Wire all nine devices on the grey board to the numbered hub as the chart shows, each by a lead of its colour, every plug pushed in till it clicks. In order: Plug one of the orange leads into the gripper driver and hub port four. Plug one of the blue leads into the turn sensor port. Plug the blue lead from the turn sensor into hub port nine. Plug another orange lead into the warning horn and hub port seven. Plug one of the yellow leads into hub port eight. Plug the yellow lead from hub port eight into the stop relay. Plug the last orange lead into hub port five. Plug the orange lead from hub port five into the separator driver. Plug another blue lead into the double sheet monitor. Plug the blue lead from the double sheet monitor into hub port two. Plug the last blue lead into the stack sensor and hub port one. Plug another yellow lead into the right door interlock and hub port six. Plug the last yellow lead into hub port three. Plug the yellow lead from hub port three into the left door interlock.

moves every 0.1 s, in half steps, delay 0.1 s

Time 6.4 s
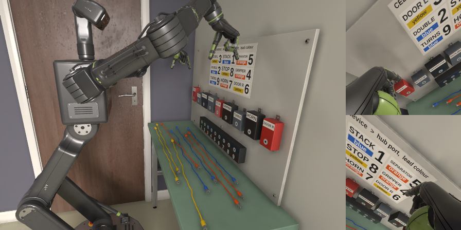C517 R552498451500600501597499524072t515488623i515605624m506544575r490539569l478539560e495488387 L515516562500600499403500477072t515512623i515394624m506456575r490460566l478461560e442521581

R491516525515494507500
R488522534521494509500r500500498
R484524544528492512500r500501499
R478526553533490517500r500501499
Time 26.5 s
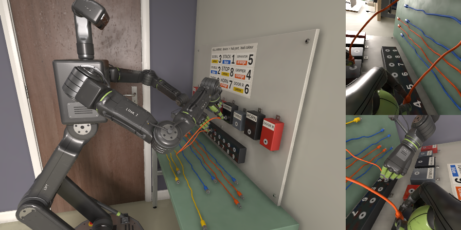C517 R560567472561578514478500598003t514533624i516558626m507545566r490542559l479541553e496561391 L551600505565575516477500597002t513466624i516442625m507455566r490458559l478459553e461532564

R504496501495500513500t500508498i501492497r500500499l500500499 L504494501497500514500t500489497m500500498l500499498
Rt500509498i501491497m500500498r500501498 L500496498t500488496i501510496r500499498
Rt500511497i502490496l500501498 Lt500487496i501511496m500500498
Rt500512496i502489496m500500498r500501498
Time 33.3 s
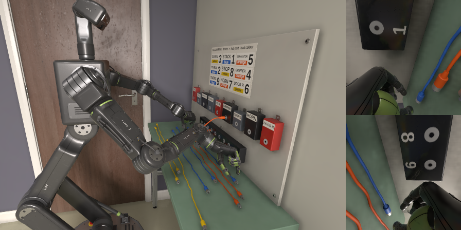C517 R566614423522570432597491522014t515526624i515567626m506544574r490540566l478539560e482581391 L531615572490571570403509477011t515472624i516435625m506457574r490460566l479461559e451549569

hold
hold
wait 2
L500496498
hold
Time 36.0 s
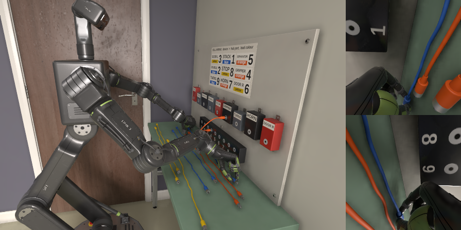C517 R568621424523571433597491524001t513535623i516558624m506544569r490540561l479539555e482581394 L532623572491571570403510477002t512466625i516440626m506457574r490460566l479461559e453553566

Lt504487495i502513495m500500497r500500497
Rm500500497r500501498l500501498 Lm500500497l501500497
Lt503486496i502513496m500500497r500500497
Lm500500497r500500497l501499498
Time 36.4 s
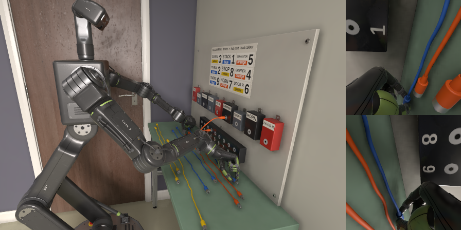C517 R568621424523571433597491524001t513535623i516558624m507544566r490540559l479539553e482581394 L532623572491571570403510477001t513465624i516441625m506457571r490460563l479461557e453553566

Rm500501498r499501499l500501499 Lm500500497l500500498
Lt504487496m500500497r500500497l500500498
hold
R498498498r500501499l500501499 L498496500m500500497r500499497l500499498
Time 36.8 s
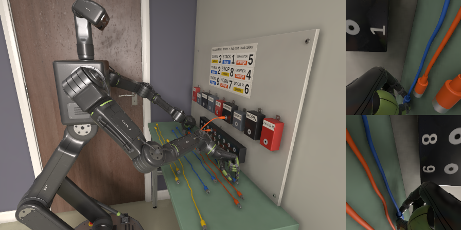C517 R568621424523571433597491524002t513535623i516558624m507545563r490541557l478541552e482581394 L532623572491571570403510477000t513464624i516441626m506456567r490460560l479460554e453553566

R498494498 L498492500
R498488500 L498486500t503489497i502511496m500500497r500499498l500499498
R494480501t502507498i501495498r500501499 L497478495t502493498i501507498m500499498r500499499
R480470500t501503500i500498500r500501500 L480468487t502494498i501506498m500499499r500498500
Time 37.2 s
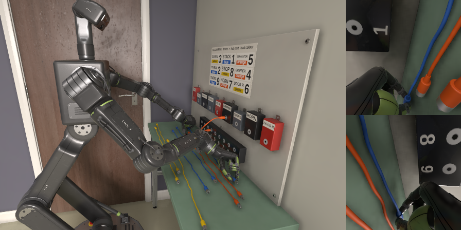C517 R568620424523571433597491524002t515535623i516558624m507545563r490542556l478542551e482581393 L532622572490571570403510477001t513465625i516441625m507456564r490459557l478459552e453553566

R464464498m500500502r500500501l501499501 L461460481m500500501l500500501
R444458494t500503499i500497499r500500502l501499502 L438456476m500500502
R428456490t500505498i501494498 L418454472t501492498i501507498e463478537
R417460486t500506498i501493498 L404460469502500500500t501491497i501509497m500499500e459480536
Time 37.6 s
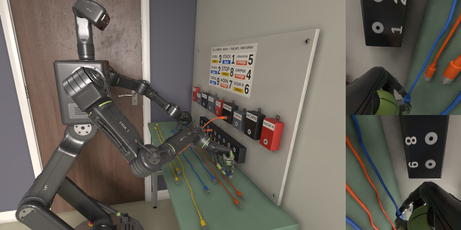C517 R559613424524571433597490524003t515534624i516559625m507545564r490542557l479541552e479582389 L522614568491571570403510478002t514465624i516441625m507456565r490457558l478459552e448550572

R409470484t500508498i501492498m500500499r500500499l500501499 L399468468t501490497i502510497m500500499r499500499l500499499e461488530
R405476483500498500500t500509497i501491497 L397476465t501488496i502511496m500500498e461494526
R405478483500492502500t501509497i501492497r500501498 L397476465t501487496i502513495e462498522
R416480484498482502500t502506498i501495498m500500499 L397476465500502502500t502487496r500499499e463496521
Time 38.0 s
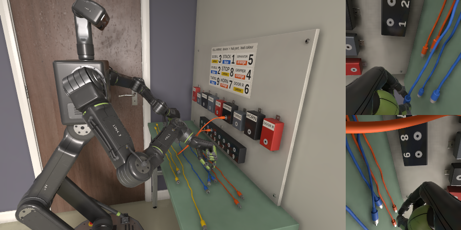C517 R540606421525571434596490526000t515541622i517553623m507545564r490542557l478542552e472584379 L501607561492570571403511478001t513465624i516441625m507455564r490458557l478458552e439546579

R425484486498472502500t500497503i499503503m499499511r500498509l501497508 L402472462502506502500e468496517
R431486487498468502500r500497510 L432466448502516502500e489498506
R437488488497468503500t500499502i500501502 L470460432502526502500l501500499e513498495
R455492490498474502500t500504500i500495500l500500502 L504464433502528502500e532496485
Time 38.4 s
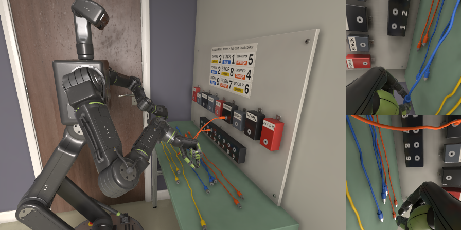C517 R525603418538570440589491545000t515538624i516555626m506543573r490540565l479539559e464582366 L484600552498570571401510487001t513465624i516442625m507455563r490457556l478458551e433546582

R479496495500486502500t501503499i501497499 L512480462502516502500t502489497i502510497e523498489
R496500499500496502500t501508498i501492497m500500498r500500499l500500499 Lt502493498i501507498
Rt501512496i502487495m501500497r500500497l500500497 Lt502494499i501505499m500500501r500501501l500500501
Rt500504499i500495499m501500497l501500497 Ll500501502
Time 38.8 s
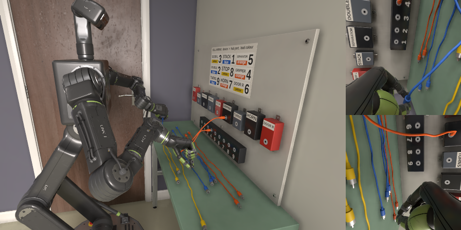C517 R521603418543570443584493554000t515541624i517552625m506544573r490540566l479539559e461578359 L486597545504570572400509497002t513465624i516441625m507455563r490457556l478458551e437545580

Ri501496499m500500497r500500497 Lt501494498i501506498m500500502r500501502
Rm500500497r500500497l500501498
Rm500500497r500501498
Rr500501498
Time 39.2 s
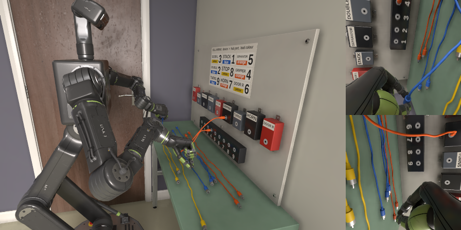C517 R521603418543570443584493554000t515541624i517552626m506544569r490540562l479539556e461578359 L486597545504570572400509497002t513465624i516441625m507455565r490458558l478459553e436545581

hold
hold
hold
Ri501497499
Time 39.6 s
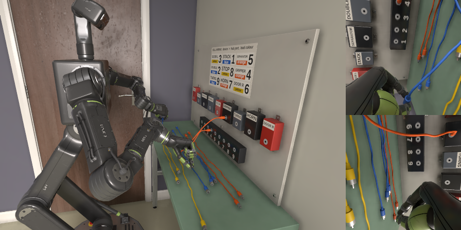C517 R521603418543570443584493554000t515541624i517552626m506544568r490541560l479540555e461578359 L486597545504570571400509497002t513465624i516441625m507455565r490458558l478459553e436545581

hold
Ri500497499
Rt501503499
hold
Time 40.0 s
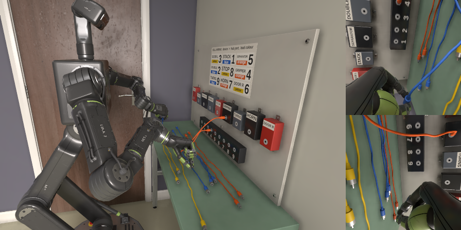C517 R521603418543570443584493554000t515541624i517553626m506544568r490541560l479540555e461578359 L486597545504570572400509497002t513465624i516441625m507455565r490458558l478459553e436545581

hold
hold
R512504503500510500500
R525510506500522498500t500499499i500500499m500500501r500500501l500500501
